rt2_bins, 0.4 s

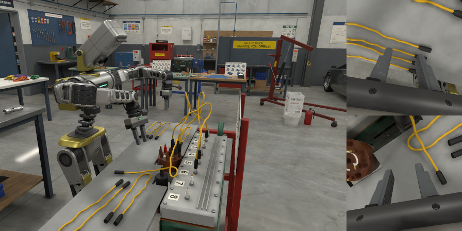R 394 -147 158, 30 -10 -95, -31 -95 0, 37. L 363 360 194, 0 -1 -100, 11 -99 1, 40. Base. Camera 830 -1159 610, -26 92 -28, 96 27 2

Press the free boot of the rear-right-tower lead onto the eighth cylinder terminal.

0 115 115 121 144 179 145 163 128 128 128 128 128 128 163 128 128 128
